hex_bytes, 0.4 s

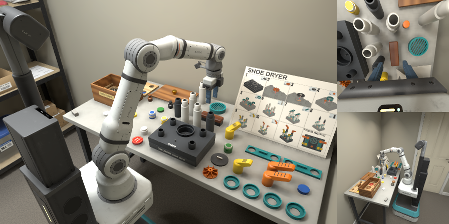R 182 610 1028, -1 100 1, 59 0 80, 55. Base. Camera 752, -2 55 83, 100 4 0

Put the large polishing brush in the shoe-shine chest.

7D9803A6B7EC7F681D7F8800800800
